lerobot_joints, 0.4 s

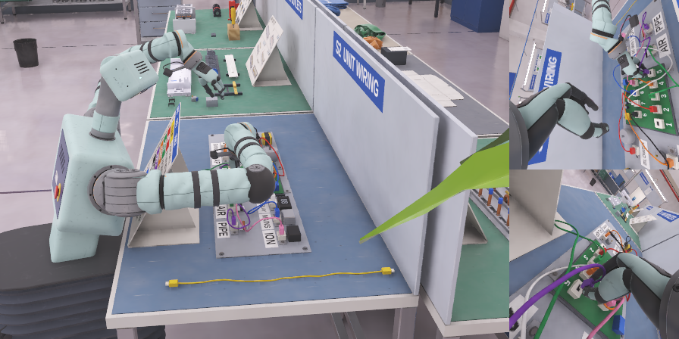R joints 101 39 -70 102 100 -66 30, 492 84 861, 0 0 -100, 26 97 0, 4, tips 13 29 104, 13 53 106, 6 37 55. L joints 108 98 -51 122 128 -83 16, 489 239 1082, 37 19 -91, -53 85 -4, 17, tips 12 -19 104, 13 -60 105, 5 -36 62. Torso joints 119. Base. Camera -16 -1516 1660, 31 86 -42, 94 -34 -2
{"right_j1.pos": 100.8, "right_j2.pos": 38.7, "right_j3.pos": -69.8, "right_j4.pos": 102.3, "right_j5.pos": 100.2, "right_j6.pos": -65.6, "right_j7.pos": 29.5, "right_grip.pos": 5, "right_thumb_x.pos": 12.7, "right_thumb_y.pos": 29.0, "right_thumb_z.pos": 104.3, "right_index_x.pos": 13.0, "right_index_y.pos": 53.3, "right_index_z.pos": 105.6, "right_middle_x.pos": 5.7, "right_middle_y.pos": 37.1, "right_middle_z.pos": 54.8, "left_j1.pos": 108.1, "left_j2.pos": 98.2, "left_j3.pos": -50.6, "left_j4.pos": 121.7, "left_j5.pos": 127.6, "left_j6.pos": -82.5, "left_j7.pos": 16.0, "left_grip.pos": 21, "left_thumb_x.pos": 12.4, "left_thumb_y.pos": -18.8, "left_thumb_z.pos": 104.3, "left_index_x.pos": 13.0, "left_index_y.pos": -60.0, "left_index_z.pos": 105.4, "left_middle_x.pos": 5.2, "left_middle_y.pos": -36.4, "left_middle_z.pos": 62.0, "t1.pos": 119.0, "forward.pos": 0.0, "left.pos": 0.0, "turn_left.pos": 0.0}

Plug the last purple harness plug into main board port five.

{"right_j1.pos": 101.9, "right_j2.pos": 38.9, "right_j3.pos": -71.3, "right_j4.pos": 105.5, "right_j5.pos": 93.9, "right_j6.pos": -66.1, "right_j7.pos": 34.8, "right_grip.pos": 0, "right_thumb_x.pos": 13.1, "right_thumb_y.pos": 35.3, "right_thumb_z.pos": 102.4, "right_index_x.pos": 13.8, "right_index_y.pos": 46.8, "right_index_z.pos": 103.9, "right_middle_x.pos": 5.7, "right_middle_y.pos": 37.2, "right_middle_z.pos": 55.0, "left_j1.pos": 108.1, "left_j2.pos": 98.3, "left_j3.pos": -50.6, "left_j4.pos": 121.7, "left_j5.pos": 127.6, "left_j6.pos": -82.5, "left_j7.pos": 16.0, "left_grip.pos": 21, "left_thumb_x.pos": 12.5, "left_thumb_y.pos": -18.4, "left_thumb_z.pos": 104.3, "left_index_x.pos": 12.9, "left_index_y.pos": -60.6, "left_index_z.pos": 105.4, "left_middle_x.pos": 5.1, "left_middle_y.pos": -36.5, "left_middle_z.pos": 62.2, "t1.pos": 119.0, "forward.pos": 0.0, "left.pos": 0.0, "turn_left.pos": 0.0}
